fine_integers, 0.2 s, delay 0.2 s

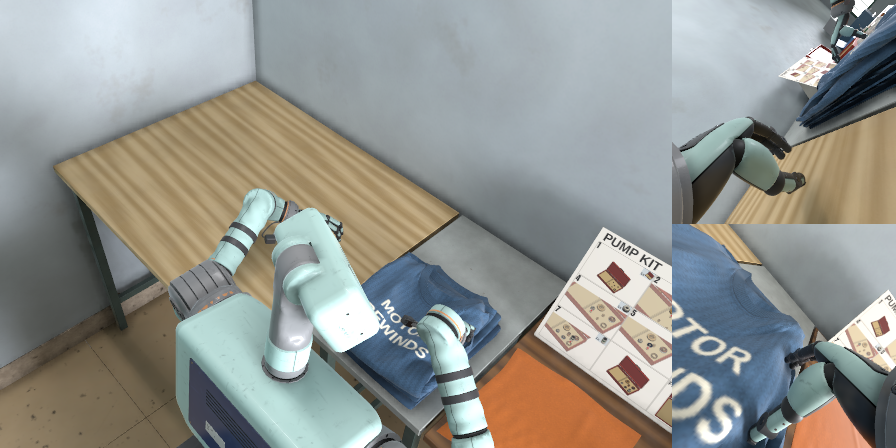R 489 -35 61, 0 0 -100, 100 1 0, 81, tips 13 -11 103, 17 89 104, 4 89 105. L 516 384 62, 37 -37 -85, -60 60 -53, 30, tips 13 -18 105, 18 -60 105, 4 -61 105. Base. Camera -264 -387 1174, 52 50 -69, 73 -69 5
48864,-3494,6135,22079,22305,40,8060,1263,-1051,10317,1734,8933,10411,360,8931,10495,51575,38389,6191,-10868,26169,-7463,3015,1296,-1779,10465,1751,-6047,10531,354,-6061,10529,0,0,0

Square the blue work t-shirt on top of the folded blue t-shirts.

48890,-3493,5657,22073,22311,36,8060,1270,-1086,10361,1803,8935,10410,364,8973,10578,51593,38394,6179,-10867,26171,-7454,3015,1308,-1758,10466,1748,-6049,10529,359,-6030,10521,-10,0,1
